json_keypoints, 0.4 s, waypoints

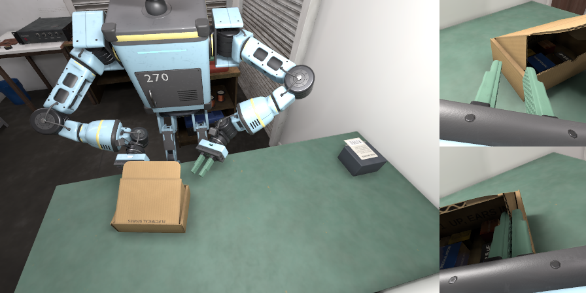R 477 -173 99, 97 -14 -18, -15 -99 -5, 2. L 461 90 121, 77 -59 -26, -64 -74 -21, 28. Base. Camera 884 132 701, -68 6 -73, 11 99 -1
{"right": {"points": [359.8, -156.5, 120.3, 478.3, -162.4, 99.1, 475.0, -183.8, 98.0]}, "left": {"points": [369.3, 160.6, 152.7, 445.9, 72.4, 116.2, 476.6, 108.0, 126.3]}, "base": [0.0, 0.0, 0.000]}

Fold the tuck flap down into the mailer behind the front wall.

{"right": {"points": [359.8, -156.3, 119.6, 478.3, -163.3, 99.1, 475.2, -183.0, 98.0]}, "left": {"points": [397.4, 193.7, 157.2, 436.0, 81.5, 122.4, 483.4, 105.2, 149.9]}}
